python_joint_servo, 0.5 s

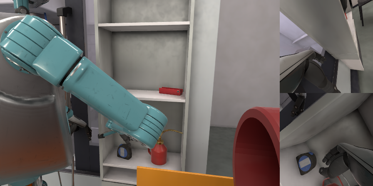R joints 54 18 -96 95 -6 -45 56, 441 59 100, 39 7 -92, 56 78 30, 19, tips 15 30 124, 21 63 126, 4 64 125. L joints -33 25 -3 133 7 -63 21, 255 269 72, -10 0 -99, -99 0 10, 96, tips 15 12 123, 21 -106 124, 4 -106 125. Torso joints 387. Camera -2 -686 514, 55 81 -20, 83 -56 1
right.servo_j([0.940, 0.321, -1.680, 1.659, -0.103, -0.788, 0.976])
right.gripper.move(0.019)
right.move_thumb(0.015, 0.030, 0.124)
right.move_index(0.021, 0.063, 0.126)
right.move_middle(0.004, 0.064, 0.125)
left.servo_j([-0.574, 0.438, -0.052, 2.320, 0.126, -1.097, 0.369])
left.gripper.move(0.096)
left.move_thumb(0.015, 0.012, 0.123)
left.move_index(0.021, -0.106, 0.124)
left.move_middle(0.004, -0.106, 0.125)
torso.move(0.387)

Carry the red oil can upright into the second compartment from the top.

right.servo_j([0.959, 0.416, -1.828, 1.655, -0.618, -0.635, 0.799])
right.move_thumb(0.015, 0.029, 0.124)
right.move_index(0.021, 0.063, 0.125)
right.move_middle(0.004, 0.063, 0.126)
left.servo_j([-0.573, 0.437, -0.053, 2.317, 0.126, -1.096, 0.369])
